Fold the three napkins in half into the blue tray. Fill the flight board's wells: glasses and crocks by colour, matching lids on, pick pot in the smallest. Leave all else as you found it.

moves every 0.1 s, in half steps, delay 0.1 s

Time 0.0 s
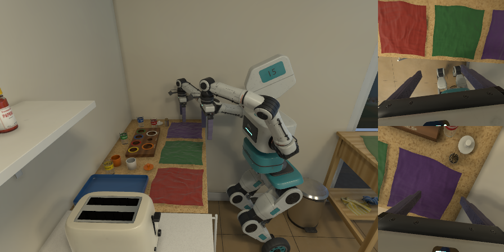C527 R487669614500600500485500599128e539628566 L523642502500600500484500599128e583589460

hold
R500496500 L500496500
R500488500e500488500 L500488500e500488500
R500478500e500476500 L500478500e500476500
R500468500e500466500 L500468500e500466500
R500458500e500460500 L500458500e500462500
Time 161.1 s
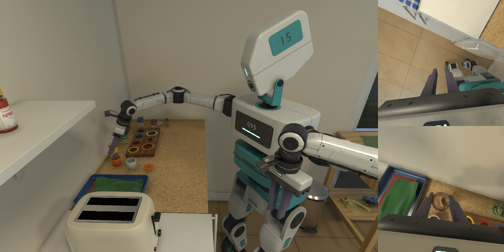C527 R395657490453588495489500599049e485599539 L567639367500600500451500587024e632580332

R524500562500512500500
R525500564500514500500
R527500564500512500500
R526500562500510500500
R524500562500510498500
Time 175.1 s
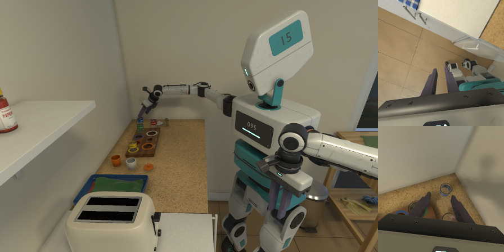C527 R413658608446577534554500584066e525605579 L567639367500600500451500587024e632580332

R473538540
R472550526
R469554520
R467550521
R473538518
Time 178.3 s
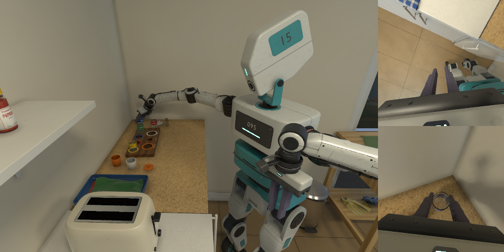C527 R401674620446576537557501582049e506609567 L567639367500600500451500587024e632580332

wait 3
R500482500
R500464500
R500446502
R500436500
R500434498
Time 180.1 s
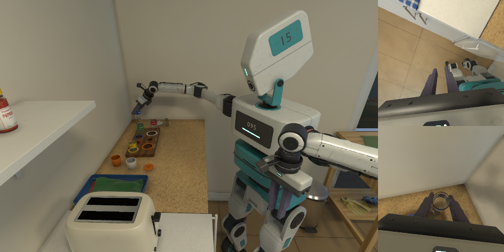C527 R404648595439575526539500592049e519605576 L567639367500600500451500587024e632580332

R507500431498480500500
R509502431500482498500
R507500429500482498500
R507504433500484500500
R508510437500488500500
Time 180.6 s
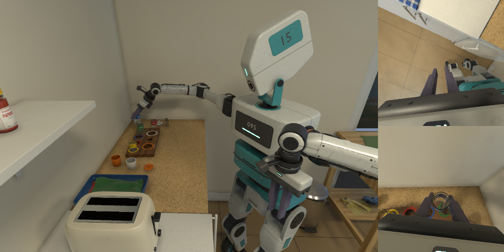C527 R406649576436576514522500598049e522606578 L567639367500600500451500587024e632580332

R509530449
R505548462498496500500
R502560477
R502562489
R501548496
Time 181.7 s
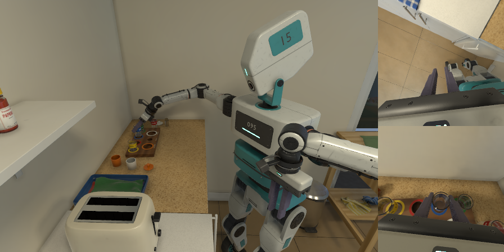C527 R407666565435575511517501599049e523606578 L567639367500600500451500587024e632580331

hold
hold
R500498500
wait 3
R500502500
R500506500
R502510500
R502512500
R502512502
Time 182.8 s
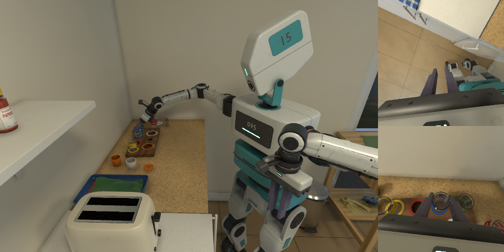C527 R407668565435575511517501598049e523606578 L567639367500600500451500587024e632580331

R500510500
R500510500
R500510500
R500510500
R500510500
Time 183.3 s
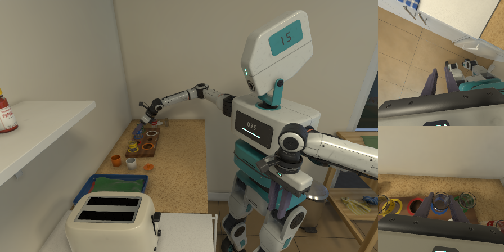C527 R407671565435575511517501598049e522606578 L567639367500600500451500587024e632580331

R500512500
R500510500
hold
hold
R500500500500500500500
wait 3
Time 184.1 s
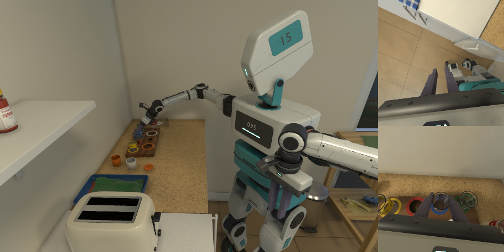C527 R407672565435575511517501599049e522606578 L567639367500600500451500587024e632581331

R500502500500500500510
hold
hold
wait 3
R510488498
R524476495500498498500
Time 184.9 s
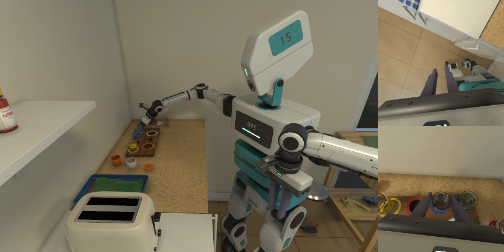C527 R407673565435575511517501599059e522606578 L567639367500600500451500587024e632580331

R533462494
R535450493
R536448495
R537452501500502498503
R537464521499506494500
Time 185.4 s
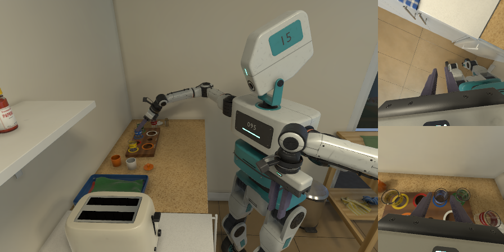C527 R416662564435576510516501599059e530606581 L567639367500600500451500587024e632580331

R537478542498512490504
R531488555497516486500
R526492562497516484505
R525496564497518484500e500504502
R527500564497518486500e498504500
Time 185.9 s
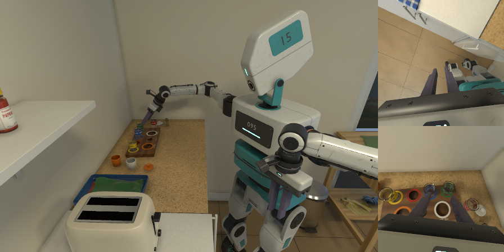C527 R425655575444582515527501596064e535605583 L567639367500600500451500587024e632580332

R524500562495518487500e498502498
R524504562495520487500
R524508562496520489500
R524510562496520489500
R520514561496518489500
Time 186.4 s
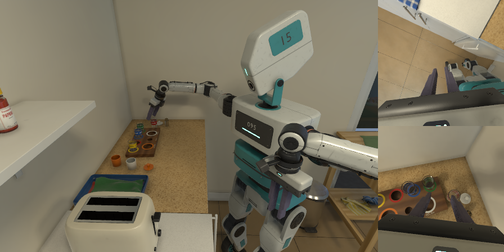C527 R432656592458589520544500590064e535606583 L567639367500600500451500587024e632580331

R513522557497514493500
R499540539497508496500
R488554521
R482560512
R482558510
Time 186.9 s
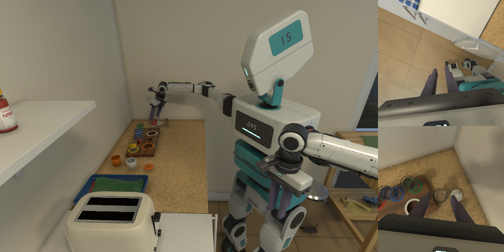C527 R434665605466592521553501585064e531605581 L567639367500600500451500587024e632580331

R483544509
R487530509
R493514503
hold
hold
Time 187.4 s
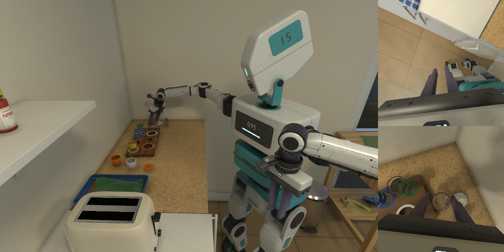C527 R430676607466592521553500585064e526606580 L567639367500600500451500587024e632580331

hold
hold
R500500500500500500496
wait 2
R500500500500500500496
hold
R500500500500500500496
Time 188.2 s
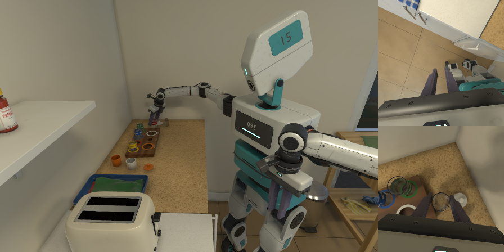C527 R430676607466592521553500585056e526605580 L567639367500600500451500587024e632580331

hold
R500500500500500500496
hold
R500500500500500500496
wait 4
R500484500
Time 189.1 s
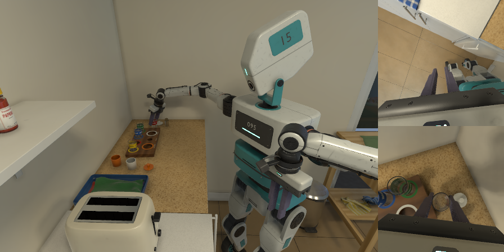C527 R430676607466592521553500585049e526605580 L567639367500600500451500587024e632580331

R502466498
R501452496
R502446489500498500500
R506454470502494500500
R509468451502490500500e516504509
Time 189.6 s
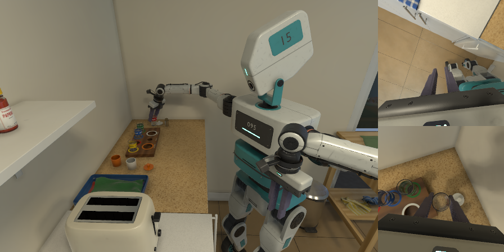C527 R430666606466592521553500585049e528605580 L567639367500600500451500587024e632580331

R509482441500488500500e516506507
R506492438498488500500e511502506
R504496436498488500500e507500505
R502496436500486498500e502500500
R502498436500486498500e498500500
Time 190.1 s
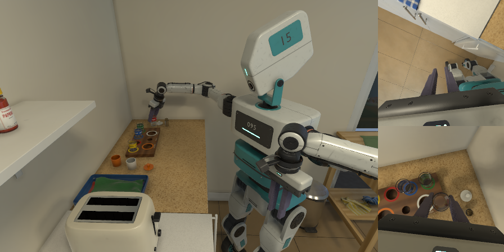C527 R432661590463591518544500590049e532606582 L567639367500600500451500587024e632580332

R500498435498488500500e496500499
R498498435498488500500e493500497
R498498435500486500500e491500498
R498500435500486500500e489500498
R498500435500486500500e487500496
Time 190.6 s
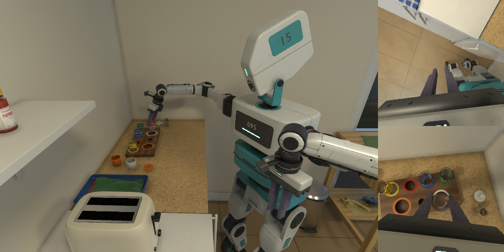C527 R432661572462591513532500595049e530606581 L567639367500600500451500587024e632581332

R496500436500486500500e482500493
R492502436500486498500
R488502437498486498500
R482502440498486500500
R470504449500486500500
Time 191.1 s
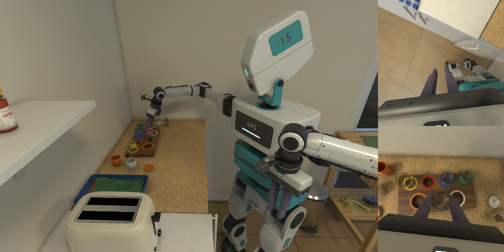C527 R430661555461592508519500598049e525605579 L567639367500600500451500587024e632581332

R457506457500488500500
R447508470500492500500
R441508481500496502500
R440510493500498502500
R445514500
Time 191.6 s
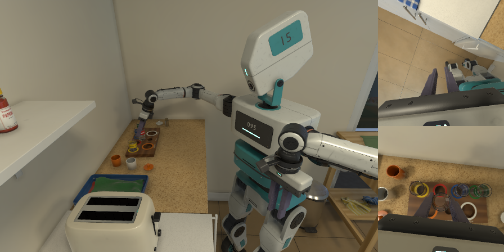C527 R418663544461592504510500600049e513605572 L567639367500600500451500587024e632581332

R464520503
R482522501
R494514501
hold
hold
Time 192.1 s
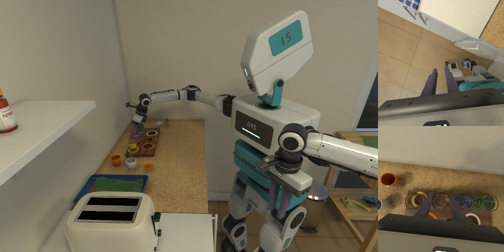C527 R409668544460592504509500600049e506606568 L567639367500600500451500587024e632581332

R502498500
hold
R500504500
R500508500
R500512500
R500510500
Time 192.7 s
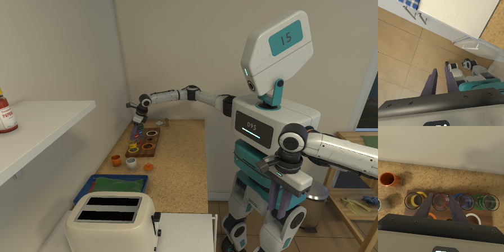C527 R409669544460592504510500600049e507606568 L567639367500600500451500587024e632581332

R500510500
R502510500
R502512500
R500512500
R500510500
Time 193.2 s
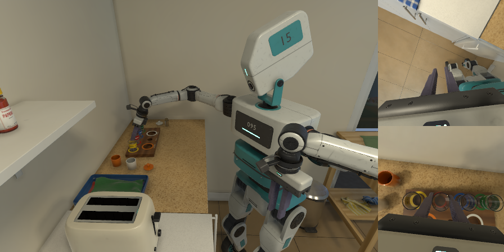C527 R409672544460592504510500600049e507607568 L567639367500600500451500587024e632581332

R500510500
R500508500
R500500500
hold
hold
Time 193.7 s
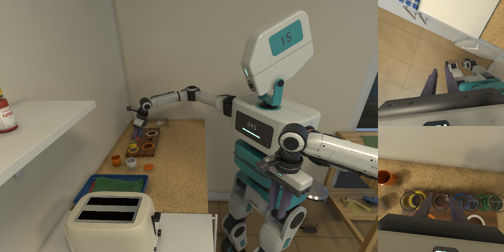C527 R409674544460592504510500600049e506607568 L567639367500600500451500587024e632581332

hold
hold
hold
R500500500500500500510
R502500500500500500509
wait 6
R506484499
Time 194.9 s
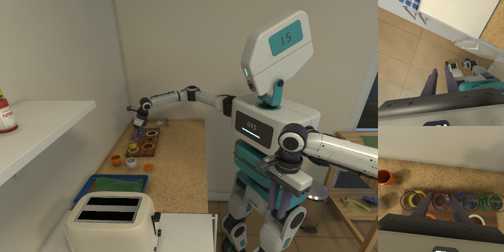C527 R409674544460592504509500600058e507607568 L567639367500600500451500587024e632581332

R512466500
R518448499
R522440496
R524444489500500498500
R526452479499498496505
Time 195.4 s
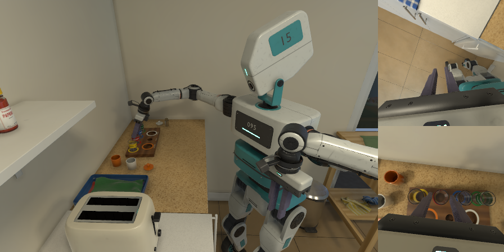C527 R413663544460591504510500600058e509606570 L567639367500600500451500587024e632581332

R525470461499496494500
R523486442499494494509
R522494433500494492500
R519498431500494490500
R517500431498494492500
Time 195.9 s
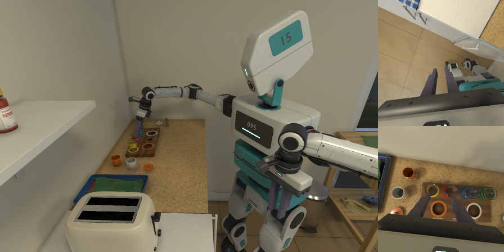C527 R420656532464593502506500600067e507605568 L567639367500600500451500587024e632581332

R516500434498492492500
R511502433500494492500
R507504431500496492500
R505508432500494492500e466494464 Le502500500
R501510433499494494500
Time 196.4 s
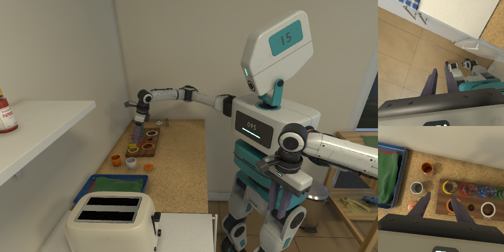C527 R423656513472596500500500600067e499605560 L567639367500600500451500587024e632581332

R497510433499496494500
R495514434501496494500
R493520434501496494500
R491526441499496494500
R488540460
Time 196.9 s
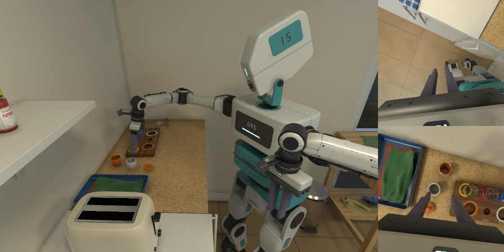C527 R423660494478598500496500600067e489605548 L567639367500600500451500587024e632580332

R486554478
R486564491500500500500
R487564498
R490550500e499512496
R492534500e497504494
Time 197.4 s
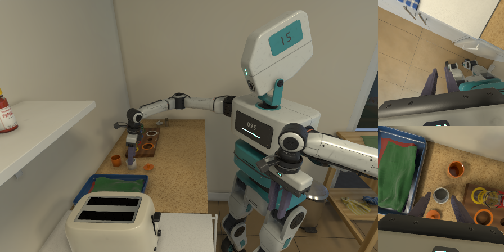C527 R419675488480598499495500600067e486610542 L567639367500600500451500587024e632580332

R496518499
hold
hold
hold
R500500502500500500496
hold
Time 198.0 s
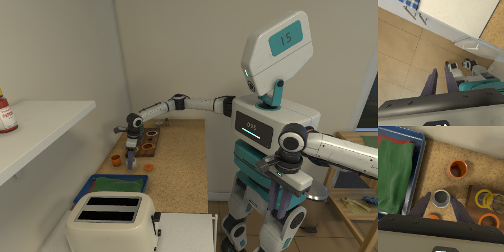C527 R418679488479598499495500600067e486611541 L567639367500600500451500587024e632581332

hold
R500500500500500500496
hold
R500500500500500500496
hold
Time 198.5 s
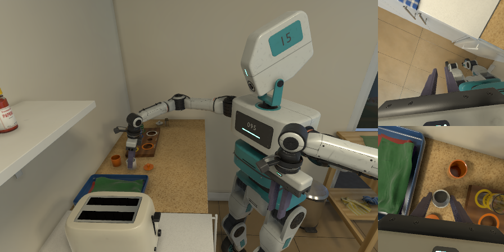C527 R418679488479598499495500600059e486611541 L567639367500600500451500587024e632581332

R500500500500500500496
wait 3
R500500500500500500496
hold
hold
R500482500
R502464500
R507450507
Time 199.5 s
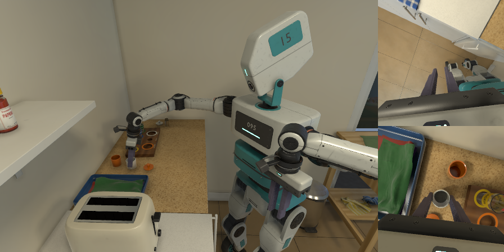C527 R418677488479598499495500600054e486610541 L567639367500600500451500587024e632581332

R513446516500502500500
R525456532500504500500
R533474546500506500500
R535486554500508498500
R533490557500508498500
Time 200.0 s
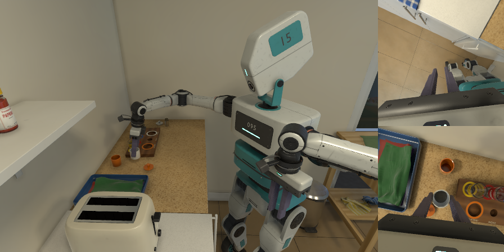C527 R424666496479598500498500600054e490607549 L567639367500600500451500587024e632581332

R530494559500508500500
R526496562500508500500
R520498563500508498500
R517500564502510498500
R515500566502510500500
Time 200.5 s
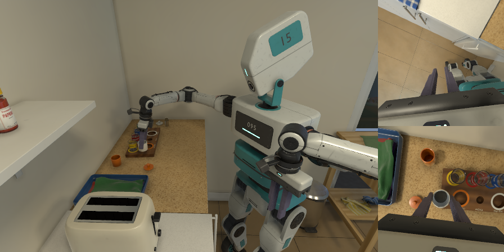C527 R431665513479598501506500600054e500607562 L567639367500600500451500587024e632581332

R513498567500510500500
R511498567500510500500
R509500566500508500500
R507500566500508500500
R505500566500510500500
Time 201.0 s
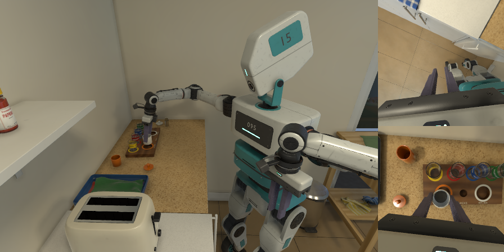C527 R435665532480598503515500599054e510606570 L567639367500600500451500587024e632581332

R503500567502510500500
R501500567502510500500
R499500567500510500500
R499500567500512500500
R497500568500512500500
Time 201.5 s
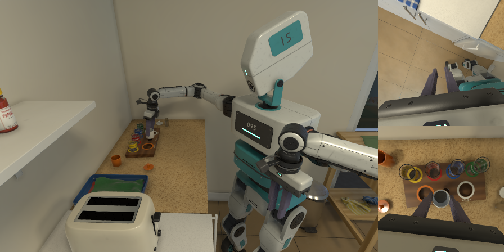C527 R435665551480598505525500597054e517605575 L567639367500600500451500587024e632581332

R495502566500510502500
R493504567502510502500
R493506567502512500500
R492510565500510500500
R491516559500508500500
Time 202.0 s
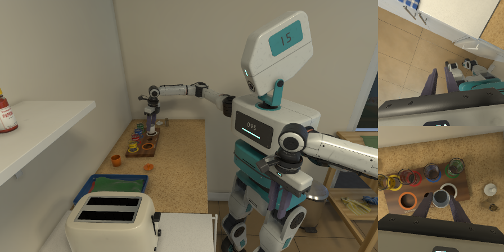C527 R433666569481598507535500594054e520604577 L567639367500600500451500587024e632581332

R495524538
R498526513
R498514502
R500504500
hold
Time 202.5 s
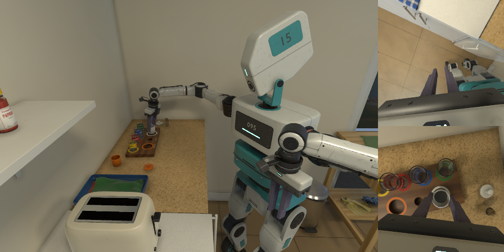C527 R432672576481598508537500593054e520605577 L567639367500600500451500587024e632581332

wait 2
R500502500
R498508500
R498512500
R500510498
R500510498
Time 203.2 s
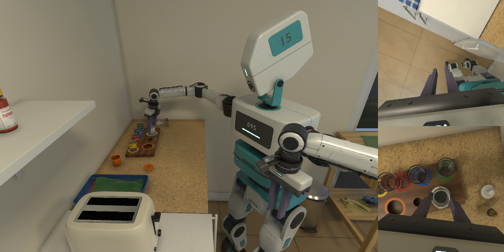C527 R432674576481598508537500593054e520605577 L567639367500600500451500587024e632581332

R500510500
R500512500
R500512500
R500510500
R500508500
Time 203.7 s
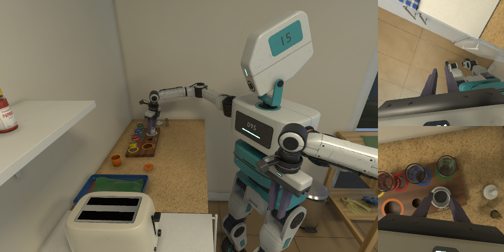C527 R432677576481598508537500593054e520605576 L567639367500600500451500587024e632581332

R500508500
hold
R500500500
hold
hold
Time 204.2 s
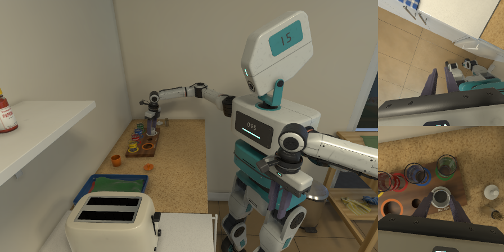C527 R432677576481598508537500593054e519605576 L567639367500600500451500587024e632581332

hold
hold
hold
R500500500500500500512
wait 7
R504484497
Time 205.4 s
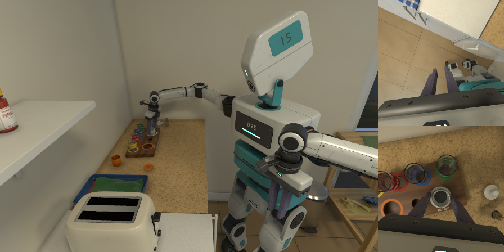C527 R432677576481598508537500593066e520605576 L567639367500600500451500587024e632581332

R507464497
R509446496
R511436496
R510438488500498500500
R505446475500496502500
